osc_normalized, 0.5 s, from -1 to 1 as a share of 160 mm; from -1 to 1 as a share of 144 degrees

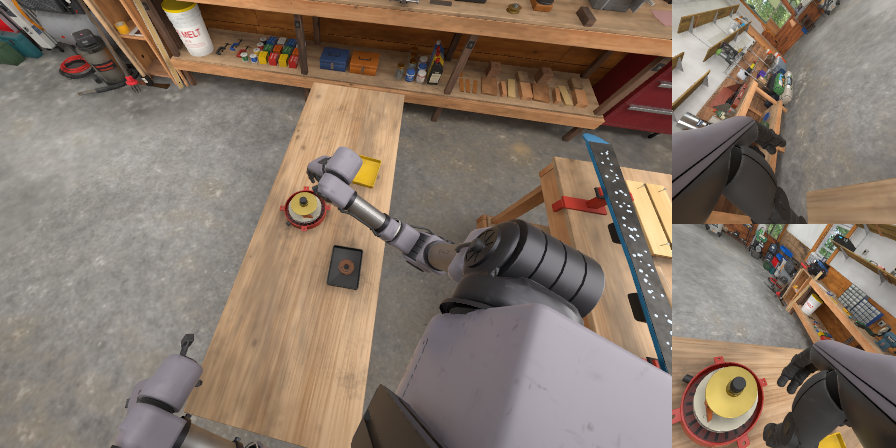R 479 -381 195, 1 0 -100, 94 -34 0, 45, tips 15 17 124, 23 77 125, 5 77 125, -11 40 66, -27 38 59. L 451 294 159, -10 21 -97, -69 -72 -8, 96, tips 15 12 123, 26 -105 124, 5 -106 125, -16 -106 122, -40 -102 103. Base. Camera 193 -50 831, 23 -34 -91, -83 -55 0

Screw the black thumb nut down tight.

[-0.036, -0.024, 0.036, 0.000, 0.000, 0.000, 0.05, 0.000, 0.000, 0.000, 0.000, 0.000, 0.000, 0.000, 0.000, 0.000, 0.000, 0.000, 0.000, 0.000, 0.000, 0.000, 0.000, 0.000, 0.000, 0.000, 0.000, 0.000, -1.00, 0.000, 0.000, 0.000, 0.000, 0.000, 0.000, 0.000, 0.000, 0.000, 0.000, 0.000, 0.000, 0.000, 0.000, 0.000, 0.000, 0.000, 0.000]
